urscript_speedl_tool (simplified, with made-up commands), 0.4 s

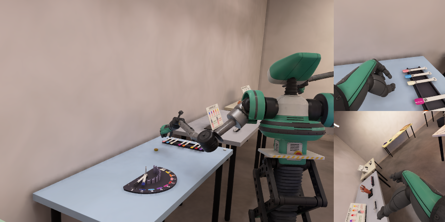R 860 203 1972, -39 34 85, 92 12 37, 96, tips 15 -12 123, 21 106 124, 4 106 125, -13 107 122, -28 104 102. L 29 575 1935, 15 82 55, 94 6 -34, 7, tips 16 -31 124, 15 -62 126, 7 -44 74, -10 -40 66, -21 -39 60. Base. Camera 677, 1 20 98, 100 -4 0

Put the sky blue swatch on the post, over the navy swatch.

right: speedl(in_tool([0.000, 0.000, 0.000, 0.00, 0.00, 0.00]), a=5)
right: rq_move(0)
right: set_thumb([0.000, 0.000, 0.000])
right: set_index([0.000, 0.000, 0.000])
right: set_middle([0.000, 0.000, 0.000])
right: set_ring([0.000, 0.000, 0.000])
right: set_little([0.000, 0.000, 0.000])
left: speedl(in_tool([0.178, -0.039, 0.197, -0.11, 0.03, 0.14]), a=5)
left: rq_move(235)
left: set_thumb([0.000, 0.000, 0.000])
left: set_index([0.000, 0.000, 0.000])
left: set_middle([0.000, 0.000, 0.000])
left: set_ring([0.000, 0.000, 0.000])
left: set_little([0.000, 0.000, 0.000])
set_base([0.000, 0.000, 0.000])
